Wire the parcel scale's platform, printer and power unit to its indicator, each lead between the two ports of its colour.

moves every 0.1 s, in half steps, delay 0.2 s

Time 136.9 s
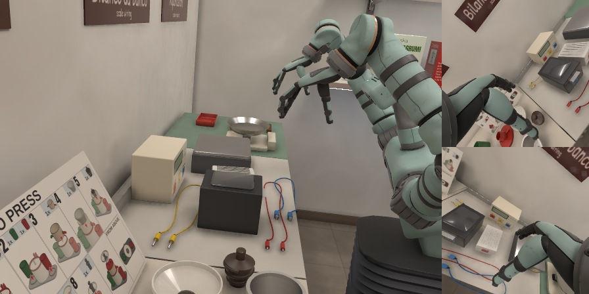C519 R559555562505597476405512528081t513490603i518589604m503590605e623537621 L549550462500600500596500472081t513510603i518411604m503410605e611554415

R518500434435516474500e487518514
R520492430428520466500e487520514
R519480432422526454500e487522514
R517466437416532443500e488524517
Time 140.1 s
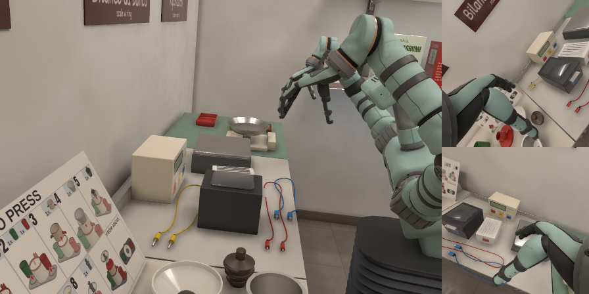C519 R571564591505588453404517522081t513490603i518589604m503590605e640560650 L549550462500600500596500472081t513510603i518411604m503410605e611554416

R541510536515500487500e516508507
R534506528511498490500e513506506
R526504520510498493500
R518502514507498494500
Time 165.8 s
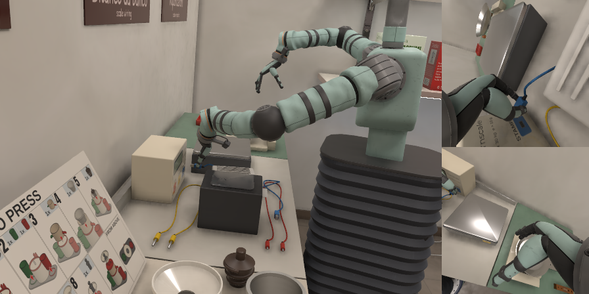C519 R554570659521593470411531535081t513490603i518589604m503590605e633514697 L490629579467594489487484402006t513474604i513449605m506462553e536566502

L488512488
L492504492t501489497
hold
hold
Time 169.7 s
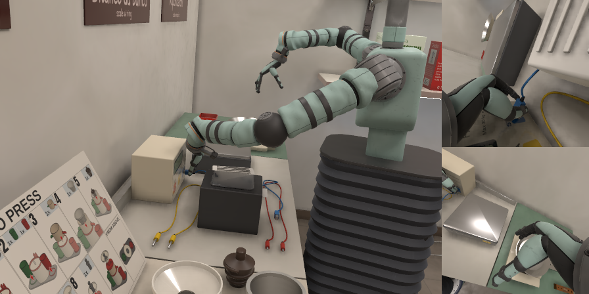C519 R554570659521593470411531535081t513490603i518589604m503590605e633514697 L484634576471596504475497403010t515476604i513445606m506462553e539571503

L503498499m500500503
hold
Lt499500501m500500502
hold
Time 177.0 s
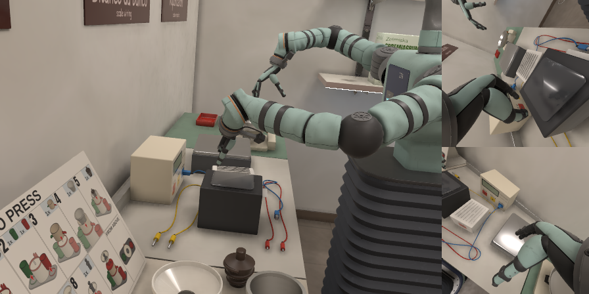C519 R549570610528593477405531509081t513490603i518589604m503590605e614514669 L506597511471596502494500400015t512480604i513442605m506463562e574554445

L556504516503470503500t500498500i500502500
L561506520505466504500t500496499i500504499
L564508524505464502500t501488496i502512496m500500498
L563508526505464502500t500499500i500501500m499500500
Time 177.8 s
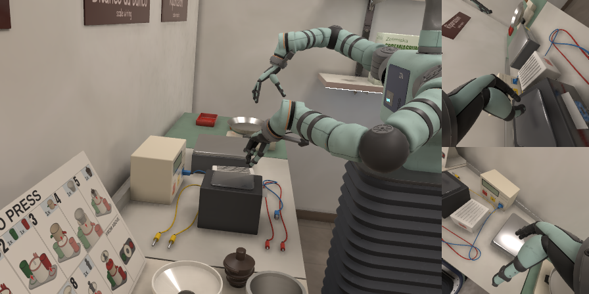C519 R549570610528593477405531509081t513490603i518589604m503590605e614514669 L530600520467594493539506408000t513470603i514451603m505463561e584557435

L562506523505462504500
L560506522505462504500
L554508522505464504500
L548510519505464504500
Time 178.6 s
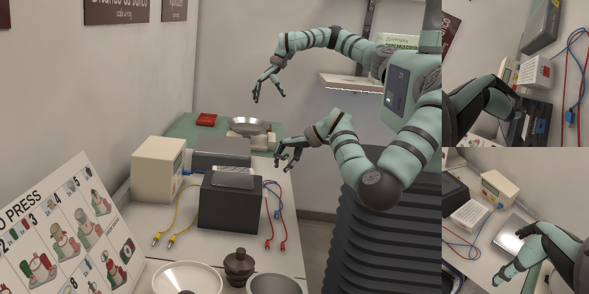C519 R549570610528593477405531509081t513490603i518589604m503590605e614514669 L554606528468593483582517445009t512475604i513446605m505463562e592584450

L517556505505464504500
L506556501505466504500
L501554498503474503500e523518521
L501552498501482503500e510508511
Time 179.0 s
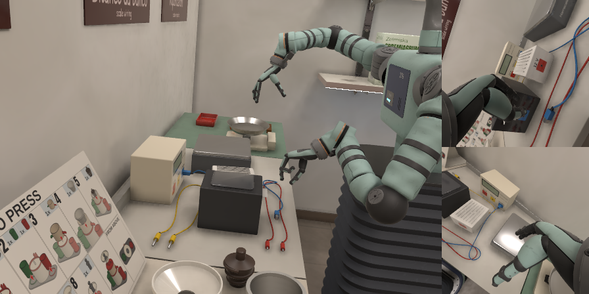C519 R549570610528593477405531509081t513490603i518589604m503590605e614514669 L559617530472593477593521470009t512475604i513446605m505463562e604598461

L501548498502490501500
L501540498
L501522498
L503506499
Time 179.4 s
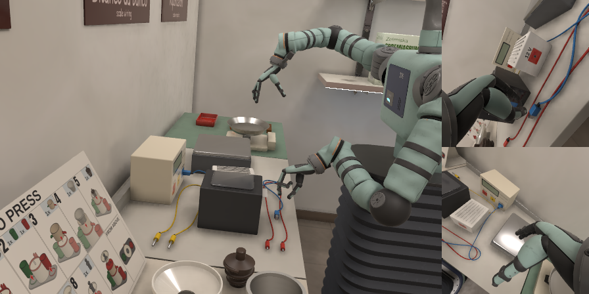C519 R549570610528593477405531509081t513490603i518589604m503590605e614514669 L559629530473593475596523482009t512475604i513446605m505463562e608601464

L503500499
hold
L501498498
hold
hold
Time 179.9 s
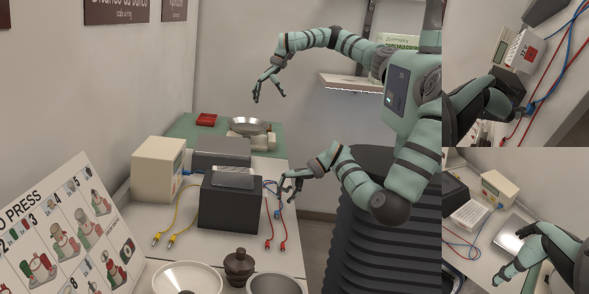C519 R549570610528593477405531509081t513490603i518589604m503590605e614514669 L559631530473593475596523482009t512475604i513446605m505463562e608601464

L499510487500496500500
L497522477500492500500
L497526481500492500500
L501528487
L502524495e493496495
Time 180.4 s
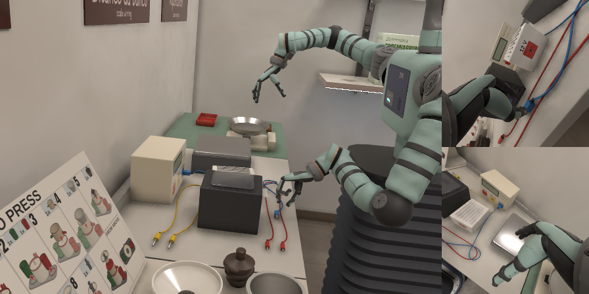C519 R549570610528593477405531509081t513490603i518589604m503590605e614514669 L558633529474593474596522484009t512475604i513446605m505463562e609601462

L501518498
L496508498
L492506499i500499500
L487506501
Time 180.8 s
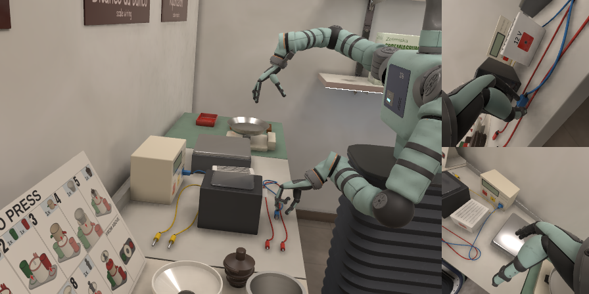C519 R549570610528593477405531509081t513490603i518589604m503590605e614514669 L558639527474593474596523487008t512475604i513446605m505463562e608600462

L485506500501500498500
L487508501i500498501
L487504499
L492502499
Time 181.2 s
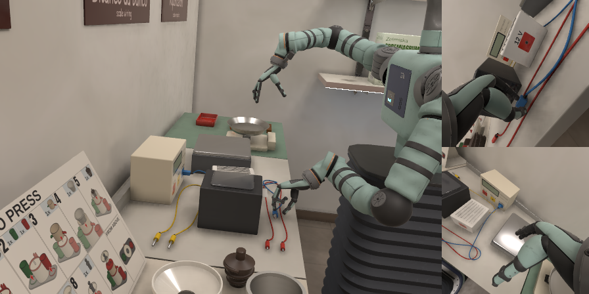C519 R549570610528593477405531509081t513490603i518589604m503590605e614514669 L555639527474593474596523487010t512476604i512444605m505463562e607600462

L496504500i500503500
L496502500i500503500
L496502500
hold
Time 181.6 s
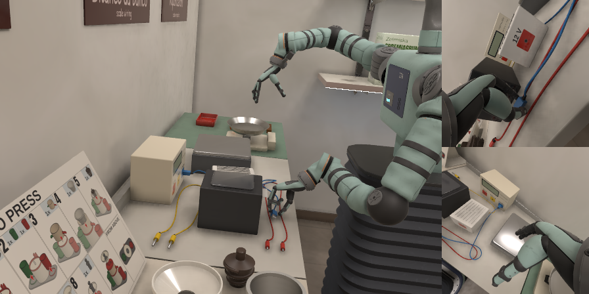C519 R549570610528593477405531509081t513490603i518589604m503590605e614514669 L553641527475593474597522487010t512476604i513444606m505463562e605599463

Li500500499
hold
Lt501501501
hold
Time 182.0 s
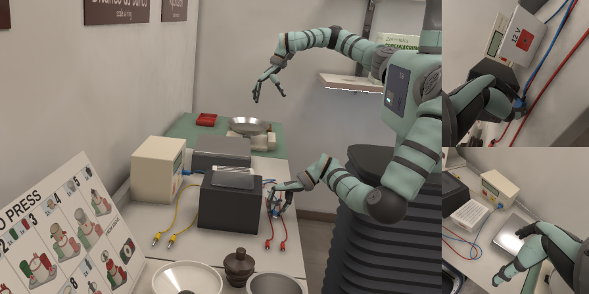C519 R549570610528593477405531509081t513490603i518589604m503590605e614514669 L552641528475593474597522487009t512476604i513446606m506463562e605599463

Lt501496500i500503500
Lt501495500
Lt501494500
Lt501497499
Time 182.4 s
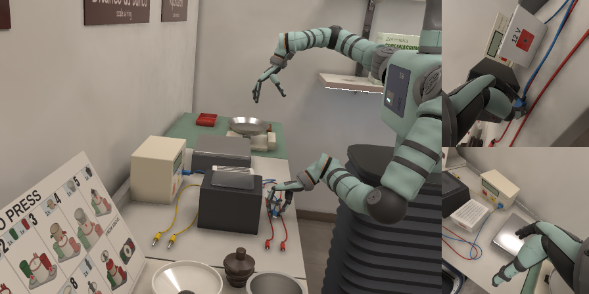C519 R549570610528593477405531509081t513490603i518589604m503590605e614514669 L552641528475593474597522487008t512475605i513446605m506463562e605599463

Lt501492497i501508497m500500498
Lt502487495i502514495m500500497
L501494498t502486495i503514495
L501488498t501491497i501509497m500500497
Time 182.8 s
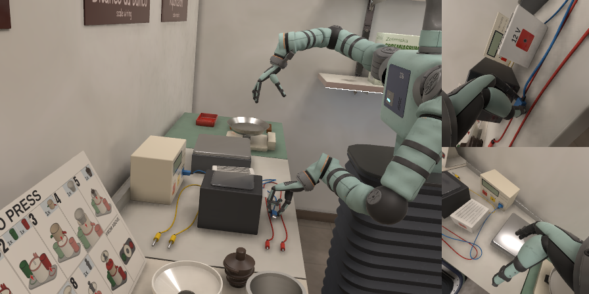C519 R549570610528593477405531509081t513490603i518589604m503590605e614514669 L552641527475593474597522487006t512473604i513447605m506463562e605599463

L503480499t501495499i501505499
L503472499m500500497e496498498
L501466498e494496499
L501464498m500500497e497498501
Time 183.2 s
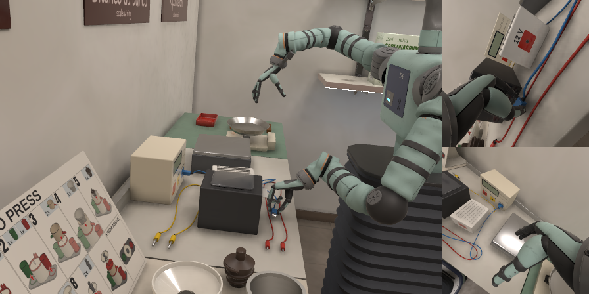C519 R549570610528593477405531509081t513490603i518589604m503590605e614514669 L552639527475593474597522487005t512473604i513447605m506463558e605599463

L501474498
L503488499
hold
hold
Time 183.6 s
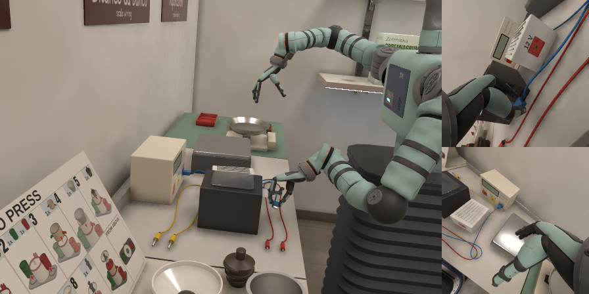C519 R549570610528593477405531509081t513490603i518589604m503590605e614514669 L552633527475593474597522487005t512473604i513447605m506463555e605599463

L501492498
L501466498500506500500t501491497i501509497m500499499
L501438498498514499500i501510497
L501418498497520497500t501490497i501511497m500499498e476482485
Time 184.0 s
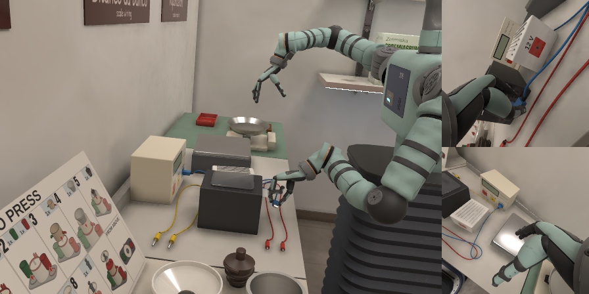C519 R549570610528593477405531509081t513490603i518589604m503590605e614514669 L552633527475593474597522487005t512473604i513447605m506463555e605599463

L503406497497522497500t501487496i502513496e471480487
L503404499497522497500t502485495i503515495e474482495
L501410498495522498500t502483494i503517493e475486502
L501420498496520498500t502480493i503519492e478488506
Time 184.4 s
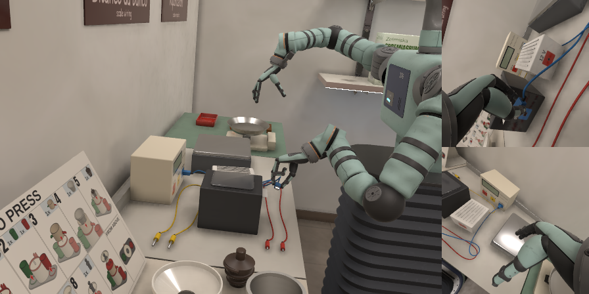C519 R549570610528593477405531509081t513490603i518589604m503590605e614514669 L552615527473593476594520473005t512472604i513448605m506462553e601596460

L503434499497516497500t502478492i503521491e481492509
L501460498498508499500t503477490i504522490
hold
Lt504478491
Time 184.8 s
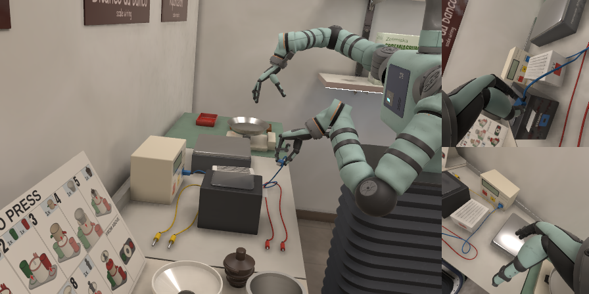C519 R549570610528593477405531509081t513490603i518589604m503590605e614514669 L552598527472593478589517458005t512472604i513448605m506462553e596593461

hold
hold
hold
hold
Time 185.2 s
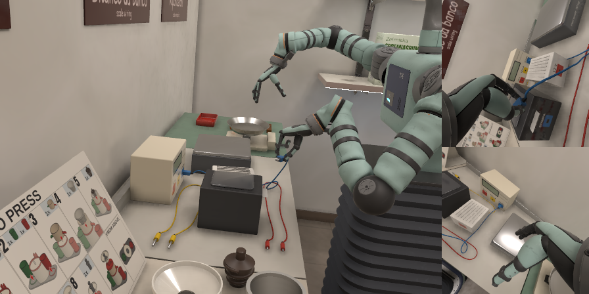C519 R549570610528593477405531509081t513490603i518589604m503590605e614514669 L552597527471593478589517458004t511471604i515448605m506462553e595593461

L503498497
Lt506478491
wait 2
B500499502
B503495512
B507489529
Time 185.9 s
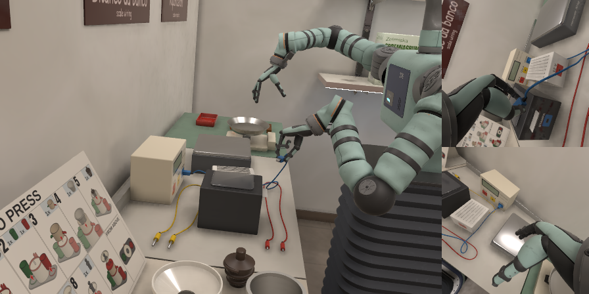C519 R549570610528593477405531509081t513490603i518589604m503590605e614514669 L552597527471593478589517458004t512472604i515448605m506462553e596593461

B511483545
B514478555
Lt505481493i501519492 B515477557
Lt505488496i500512495 B513479552
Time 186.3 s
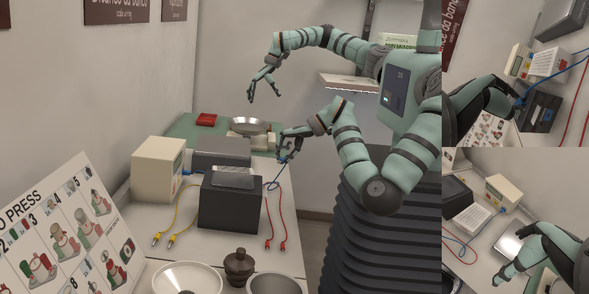C519 R542569605530593479405531501081t513490603i518589604m503590605e601514670 L552597523473593476592518465004t512472604i515448605m506462553e600593461

Lt505490497i501509497 B510484540
Lt502490497 B505491522
Lt500490497
Lt499490497i501510497
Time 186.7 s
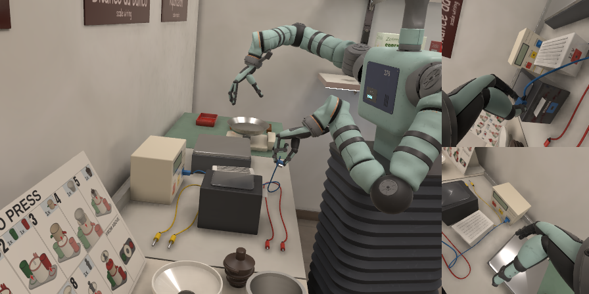C519 R527570599533593484406531487081t513490603i518589604m503590605e577514670 L550597518478593471596517480005t516472604i513448605m506462553e608593464

hold
hold
hold
hold
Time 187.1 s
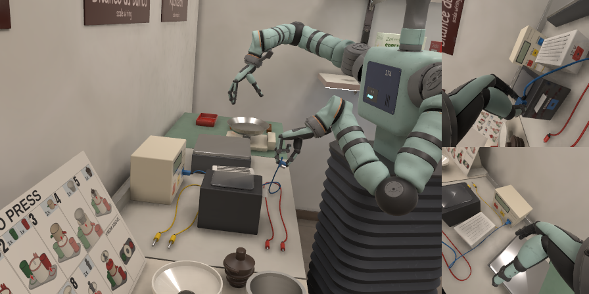C519 R528569596533593484406531486081t513490603i518589604m503590605e575514670 L551597516477593472597518481005t515472604i513448605m506462553e609593464

hold
hold
hold
L503498499t499490497
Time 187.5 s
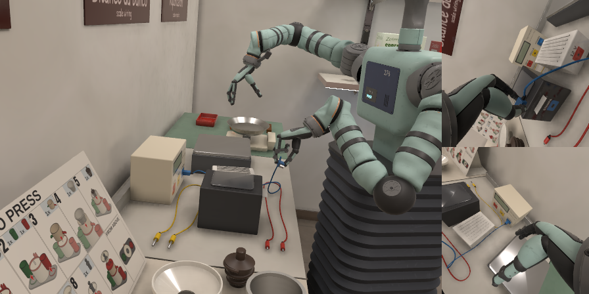C519 R526570597533593484406531486081t513490603i518589604m503590605e575514670 L550597517478593471597517481005t515472604i513448605m506462553e609593464

Rt500501500i500499500m500499500
R496504485498502499500t500505501i500495501m500495500 L503502499498508499500
R488512462496504498500t500504501i500495501 L503510499499518497500
R484520443495508498500t500507501i500493501m500495500 L503518497497528497500
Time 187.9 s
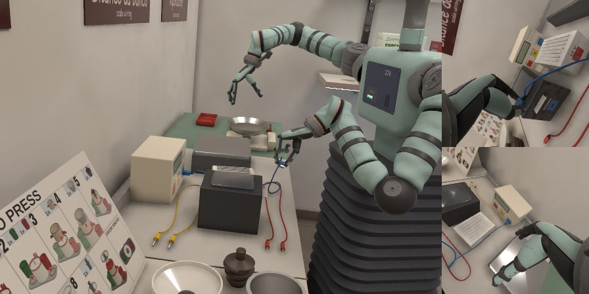C519 R527570597533593484406531486081t513490603i518589604m503590605e575514670 L550597517478593471597517481005t514472604i513448605m506462553e609593464

R482524433495510498500m500495500 L504520495497532497500t500489497i502512496
R481526430495508498500t500509501i500495501m500497500 L503522497498534495500t500486496i502515495
R480526428493508497500t499500500i500501500m500499500 L503522497496536494500t501484494i503517493
R480526428493510497500t500508501i500495500m500497500 L503522499495536496500t501481493i503519492
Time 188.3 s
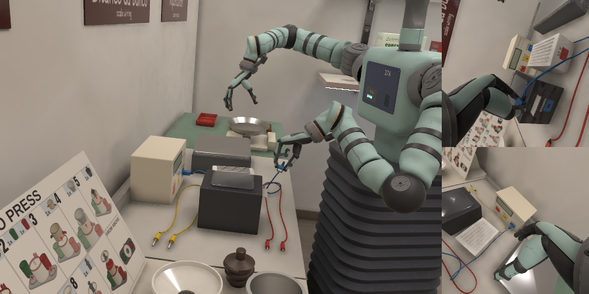C519 R523574586534592479406533490073t513497605i518581606m503584605e567518662 L551601517475593474592514463005t513472604i513448605m506462553e609587454

R479526429493510497500t501524499i500484500m500491500 L504522500498536495500t502479491i504521491
R479528429493510497500t500499500i500501500m500499500 L504522500498536495500t502477490i504522490e500460465
R480528428492510499500 L503522499496536494500
R478528427492510499500i500510499 L503522499496536494500t502478491
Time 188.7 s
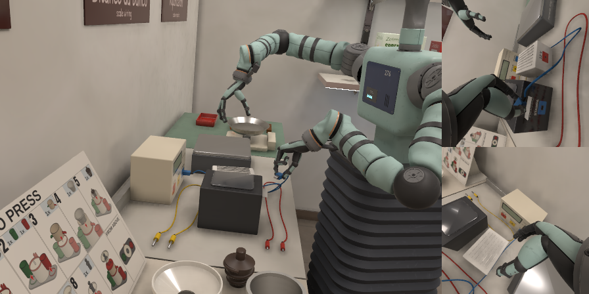C519 R518581569536589472407536494059t513506606i518575606m504579605e557523650 L551607517472593478578509438005t513472604i513448605m506462553e610579445

R477528429493510497500 L504522500498536495500
R479528429493512497500t500497499 L504522500498534495500
R479526429492512499500 L503522499497534497500
R479526429492510499500 L502522501495536496500t506479492
